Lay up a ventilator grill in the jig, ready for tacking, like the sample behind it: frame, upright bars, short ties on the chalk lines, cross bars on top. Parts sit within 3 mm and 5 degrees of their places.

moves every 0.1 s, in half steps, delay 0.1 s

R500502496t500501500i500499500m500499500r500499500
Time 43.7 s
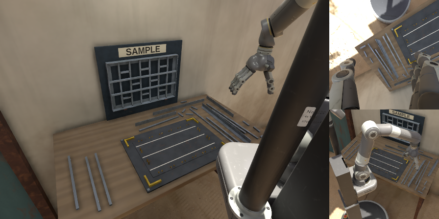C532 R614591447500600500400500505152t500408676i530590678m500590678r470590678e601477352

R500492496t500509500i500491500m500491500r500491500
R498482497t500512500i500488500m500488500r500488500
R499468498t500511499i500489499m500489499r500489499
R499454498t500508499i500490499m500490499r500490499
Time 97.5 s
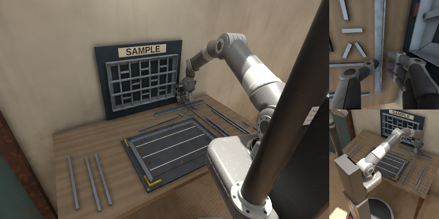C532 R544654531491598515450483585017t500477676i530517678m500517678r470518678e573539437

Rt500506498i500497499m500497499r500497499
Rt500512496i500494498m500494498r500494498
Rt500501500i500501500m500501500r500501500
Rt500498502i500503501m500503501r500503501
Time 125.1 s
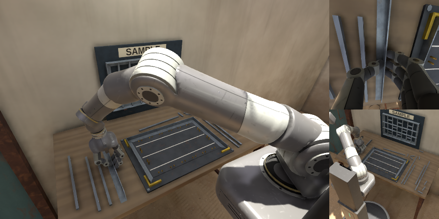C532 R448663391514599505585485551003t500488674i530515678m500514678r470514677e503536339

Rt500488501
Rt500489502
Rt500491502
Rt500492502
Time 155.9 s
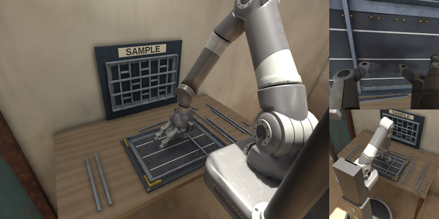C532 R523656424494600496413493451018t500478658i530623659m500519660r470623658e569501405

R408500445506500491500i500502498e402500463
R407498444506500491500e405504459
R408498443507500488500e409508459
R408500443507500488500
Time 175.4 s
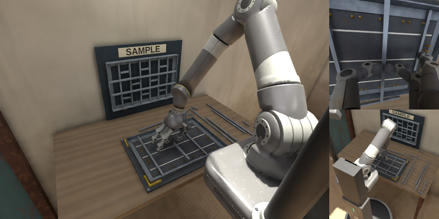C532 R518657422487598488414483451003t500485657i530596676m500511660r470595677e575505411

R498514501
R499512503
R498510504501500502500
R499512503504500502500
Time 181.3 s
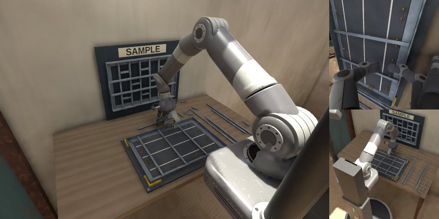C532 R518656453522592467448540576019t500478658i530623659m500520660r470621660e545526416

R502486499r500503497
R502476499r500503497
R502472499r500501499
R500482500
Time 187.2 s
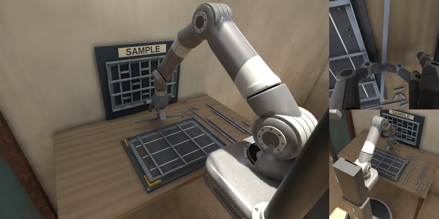C532 R501653465499600509480491598003t500484657i530596676m500511660r470597675e540512403

R505498430503548498500
R508498431503548498500
R506498432502548499500
R505498430502548499500
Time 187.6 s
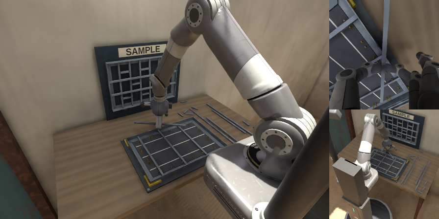C532 R503653450503599511517489598003t500484657i530594676m500511660r470595676e533507391

R506498432502548496500
R506500432502548496500
R504500433502546496500
R506500432502546496500
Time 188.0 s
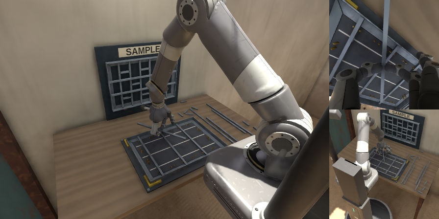C532 R504653435509599510551486585003t500484657i530594676m500511660r470595676e527504378

R506500432502548496500e477494450
R504500433502548496500
R505504442501542497500
R504510450500534496500
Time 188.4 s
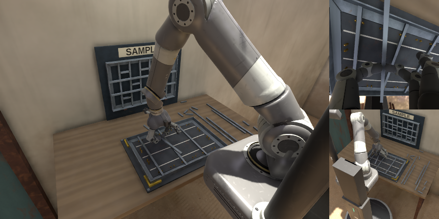C532 R505653420514599508578484561003t500484657i530594676m500511660r470595676e522503367

R503514465500524496500
R503516479499516498500
R501510490
hold
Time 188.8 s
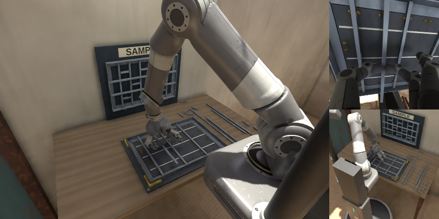C532 R506657414517598505585482550003t500484657i530594676m500511660r470595676e519505364

R500498500
hold
R500500500
R500506500501500502500
R499510498
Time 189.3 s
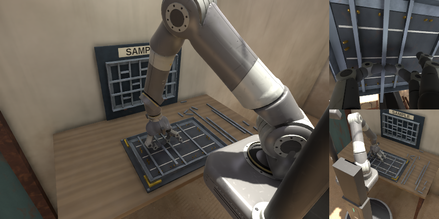C532 R506657414517598505585483550003t500484657i530594676m500511660r470595676e519505365

R499512498
R500514500
R499512503
R498510504503500501500
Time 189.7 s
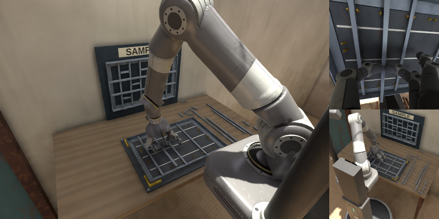C532 R506660414517598505585483550003t500484657i530594676m500511660r470595676e517507366

R499512503504500502500
R500514500504500502500
R500514500504500502500
R501514497
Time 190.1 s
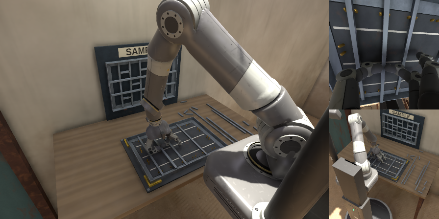C532 R505663415516598508585483550003t500484657i530594676m500511660r470595676e515509366

R501510497501500502500
R502506499
R502504499
hold
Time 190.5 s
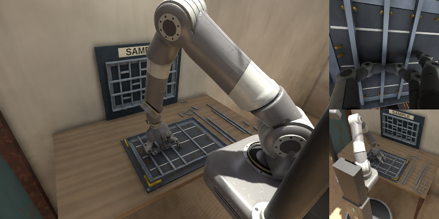C532 R505666414515599509585483549003t500484657i530594676m500511660r470595676e515510366

hold
R500502500t500507496m500488493
Rt500500499m500499500
Rt500498500m500501500
Rt500497500m500502500
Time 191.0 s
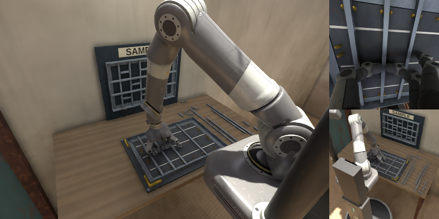C532 R505666414514599509585483549006t500484656i530594676m500513661r470595676e515510367

Rt500496501m500503499
Rt500495501
Rm500502499
Rt500495501
hold
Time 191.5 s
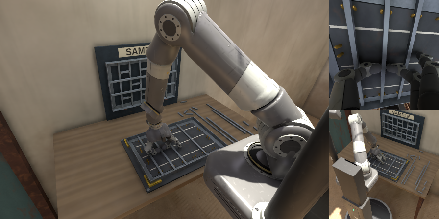C532 R505666414514599509585483549012t500480656i530594676m500516660r470595676e515510367

hold
Rt500496501
R500502500t500497502
R500502500502500499500t500497502
hold
Rt500497502
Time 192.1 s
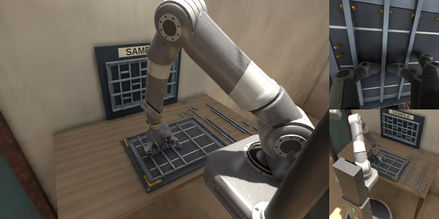C532 R505666415514599509585483549014t500479656i530594676m500516660r470595676e515510366

R500492500t500495503i500515492m500504500r500514493
R501474502t500494503i500520489r500517491
R521458515498500501500t500499501i500522487r500521488
R553448537497500507500t500502500i500517488r500516489
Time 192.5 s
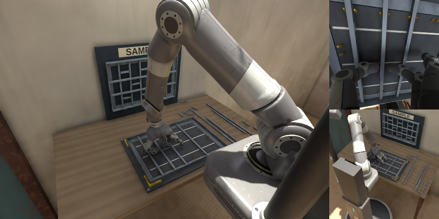C532 R507661416514599509585483549022t500474659i530612667m500519660r470611668e518506366

R579458561494500509500t500504499i500511491r500513490e573456555
R592478569492500510500i500507494e562476563
R595494570492500510500e548492564
R596498571495500510500i500502498r500504496e543500563
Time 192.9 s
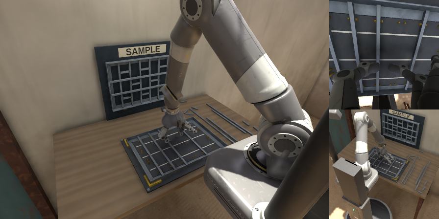C532 R526655430507600504586492550019t500478658i530623658m500520660r470622659e532500379

R598500570495500510500i500501499e543506563
R594500568493500512500i500501499e553508568
R592500569493500512500r500504496e567508571
R596500571495500510500r500503497e574512571
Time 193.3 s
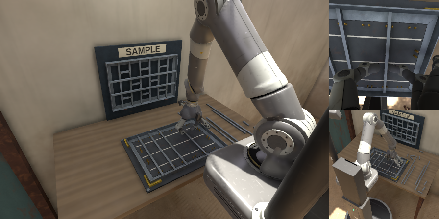C532 R547655445498600499587502550018t500478658i530624657m500520660r470621660e544502394

R598500570494500509500e577516567
R595500570494500509500e574520564
R596500571495500510500e572526560
R596500571493500512500r500503497e570532557
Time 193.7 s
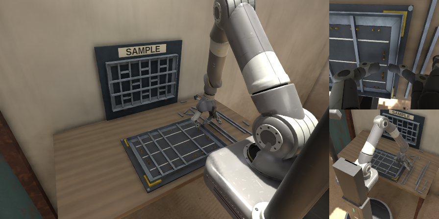C532 R568655461490599494586511550018t500478658i530624657m500520660r470620661e561506408

R593500566495500510500e567536552
R581500560497500509500
R563500545497500507500r500503497
R542500532498500504500
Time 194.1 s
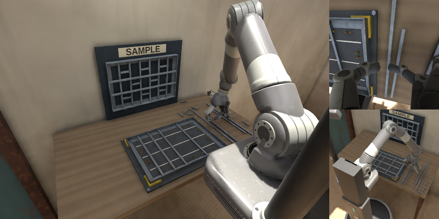C532 R586655474483598490585520549018t500478658i530624657m500520660r470619662e574514418

R524500518499500503500r500503497
Rr500503497
Rr500503497
hold
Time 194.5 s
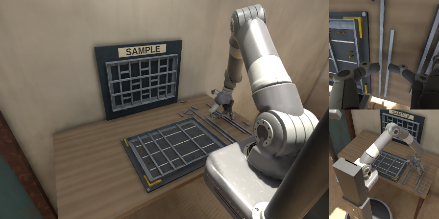C532 R590655476482598490584521549018t500478658i530624657m500520660r470616664e577516420

Rr500505496
R500504500
R498516501
R497526499r500505496
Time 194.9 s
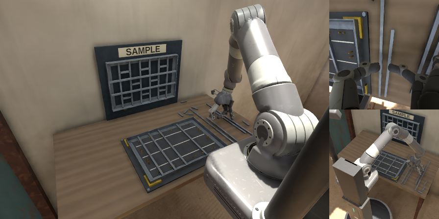C532 R589656476482598490584521549018t500478658i530624657m500520660r470620661e576517421

R497524499r500504496
R499518498
R496514498r500504496
R493512497r500504497
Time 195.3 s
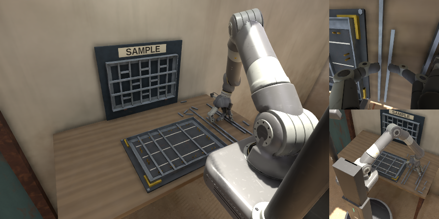C532 R589661476482598490585521549018t500478658i530624657m500520660r470622660e576519422

R488510493r500504497
R481508489498500501500r500502498
R469504482
R464502478i500498502
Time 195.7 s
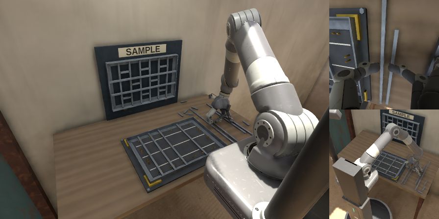C532 R585662474484598490585519549018t500478658i530627655m500520660r470626656e573518421

R472502482r500498501
R487500491r500502498
R496490498
R500480500
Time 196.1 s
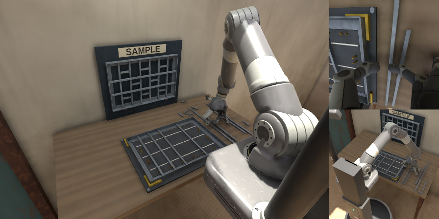C532 R581661471482598490585520549018t500478658i530625657m500520660r470622659e572517420

R501472502
R500474500
hold
R500498500
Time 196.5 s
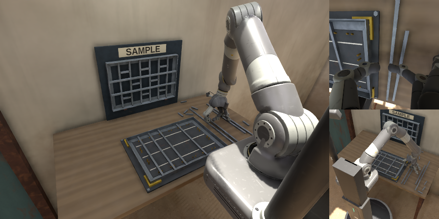C532 R581657471482598490585521549018t500478658i530625657m500520660r470623658e572514418

hold
hold
R508492505
R517488508
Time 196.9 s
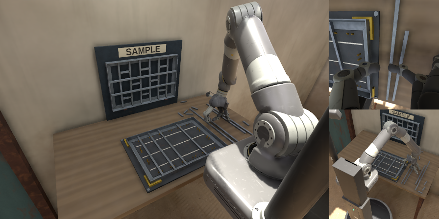C532 R582656472482598489585521549018t500478658i530625657m500520660r470623658e572514418

R529490515
R535494521
R531498518
R521500510
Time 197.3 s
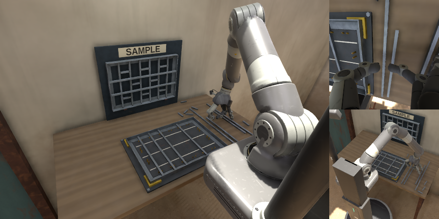C532 R588655476482598489585521549018t500478658i530625657m500520660r470623658e576515420

R509502503
hold
hold
hold
R497512499
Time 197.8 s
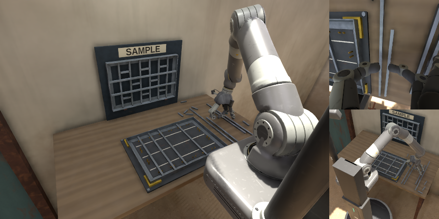C532 R590655476482598489585521549018t500478658i530625657m500520660r470623658e576516420

R494524499
R497524499
R500520500
R498516497
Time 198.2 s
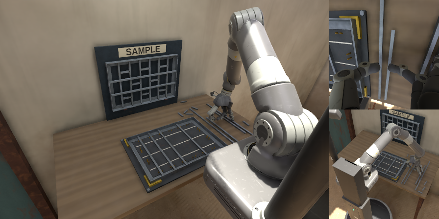C532 R589659476482598489585521549018t500478658i530625657m500520660r470623658e576519422

R495514496
R490510495r500502498
R485506491r500502498
R473504484r500502498
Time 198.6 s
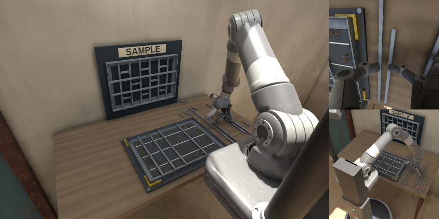C532 R588662475483598490585520549018t500478658i530626656m500520660r470625656e575519422

R464504478499500503500
R466502481i500498502
R478502488r500501498
R490496495i500497503
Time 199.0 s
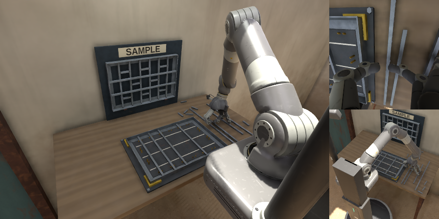C532 R582662472483598490585519549018t500478658i530626655m500520660r470626655e572517420

R499488498r500501499
R502476499r500500499
R501470502i500500499r500502498
R500480500i500501499r500502498
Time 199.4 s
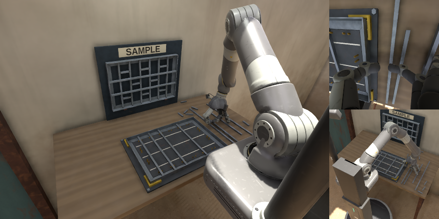C532 R581658472482598490585520549018t500478658i530623658m500520660r470623658e572514418

Rr500502498
Rr500504497
hold
R503500501r500502498
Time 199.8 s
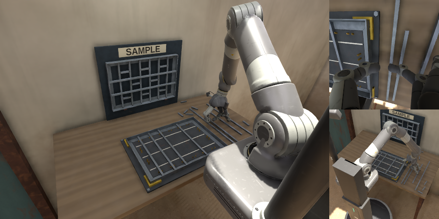C532 R581657472482598490585521549018t500478658i530625657m500520660r470623658e572514418

R515500509502500496500
R535500521506500491500
R563500538511500484500
R586500552514500477500
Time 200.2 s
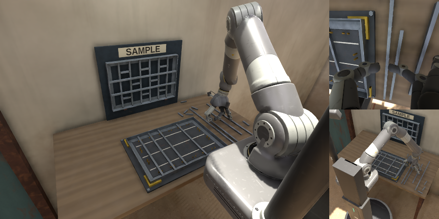C532 R587657475487599493585515550018t500478658i530625657m500520660r470625657e572515419

R587506551514500477500
R572514542511498481500
R549518528507498486500
R527520516505500492500
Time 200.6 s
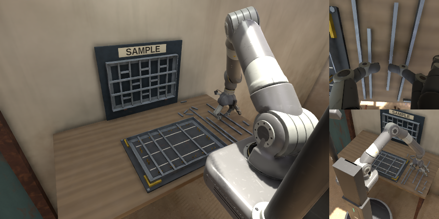C532 R605659485502600501586498551018t500478658i530625657m500520660r470625657e572520422

R510514505502500496500
hold
hold
hold
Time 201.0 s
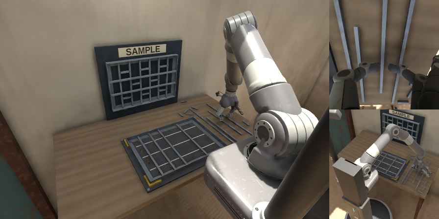C532 R607661486504600502586495551018t500478658i530625657m500520660r470625657e572521423

R497516499
R494532499
R496532500
R500524500
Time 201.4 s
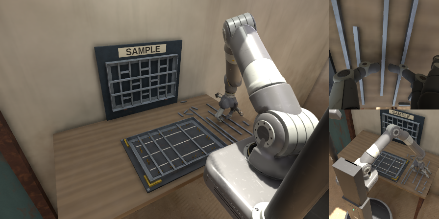C532 R606666486504600502586495551018t500478658i530625657m500520660r470625657e572525425

R502518499
R499514498
R500508500
R500504500
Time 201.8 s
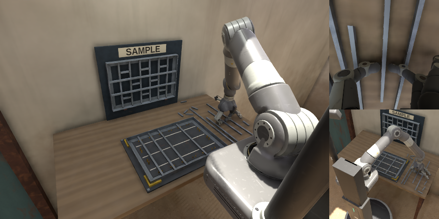C532 R606669486504600502586495551018t500479657i530625657m500520660r470625657e573526426

hold
Rt500499501
Rt500503501m500496500
Rt500504501
R500502500502500499500m500496500
Rt500503501m500495500
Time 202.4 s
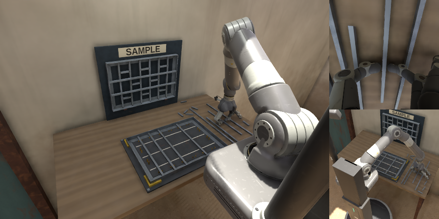C532 R606669486504600503586495551012t500481657i530625657m500517660r470625657e573526426

Rt500503501
Rt500503501m500495500
Rt500500501m500501500
Rt500503497i500497503m500492495r500497503
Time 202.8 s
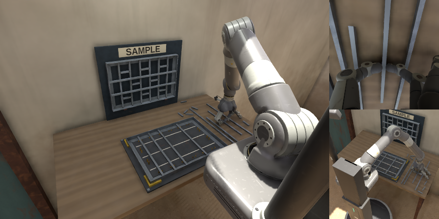C532 R606669486505600503586494551007t500484658i530625657m500514660r470625657e573526426

Rt500509494i500493506m500483489r500493506
Rt500513491i500493506m500476484r500493506
Rt500512493i500492506m500478486r500492506
Rt500513493i500492506m500478487r500492506
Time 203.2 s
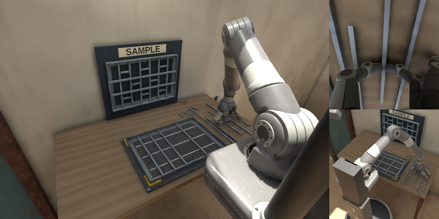C532 R606669486505600503586494551004t500485656i530618663m500512658r470618663e573526426

Ri500492506r500492506
Ri500492505r500492505
R500502500i500492505m500478486r500492505
R500500500t500514492i500492505r500492505
